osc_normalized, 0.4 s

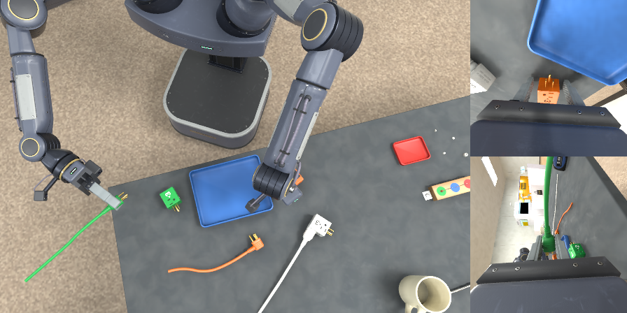R 719 31 129, 30 94 -17, 5 -20 -98, 24. L 516 413 17, -25 20 -95, -59 -80 -1, 60. Camera 750 348 936, -27 -10 -96, -31 95 -1

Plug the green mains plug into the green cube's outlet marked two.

[0.000, 0.000, 0.000, 0.000, 0.000, 0.000, 1.00, 0.023, -0.023, 0.097, 0.000, 0.000, 0.000, -0.10]
